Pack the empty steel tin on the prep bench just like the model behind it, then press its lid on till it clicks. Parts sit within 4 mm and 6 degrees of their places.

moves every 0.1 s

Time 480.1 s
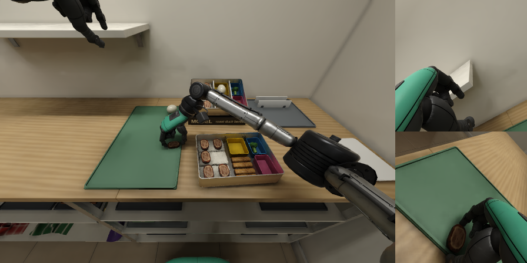C542 R477595335498600499402497478034t515513625i515580626m506543573r490540565l479539559e565559292 L444509342500582558503558419020t516478624i515428626m506457574r490460566l479461560e380518250 E500534

Rm501500498
Rr500500499l500500499
Ri500497500
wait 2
R500495500
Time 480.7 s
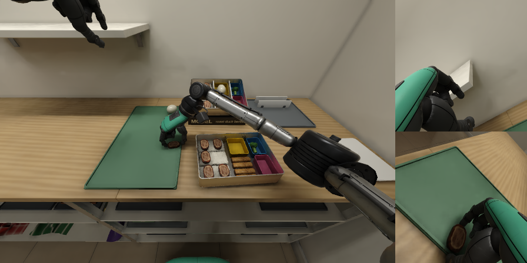C542 R477595335498600499402498478033t515514625i515579625m507543571r490540564l479539557e565559292 L444509342500582558503558419020t516478624i515428626m506457574r490460566l479461560e380518250 E500534

R500488500500500499500
R500478499e500487504
R500473499500500499500t500502500i500497500e500484505
R500476499i500498500
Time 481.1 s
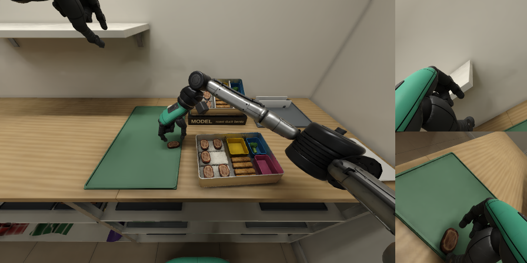C542 R477586335499600499402499478030t515515625i515576625m507543571r490540564l479539557e565555294 L444509342500582558503558419020t516478624i515428626m506457574r490460566l479461560e380518250 E500534

R499488500t500501500i500499500m499500503r500500502l500500502
Rt500505500i500495500
R500500500r500500502
Rt500505500i500495500
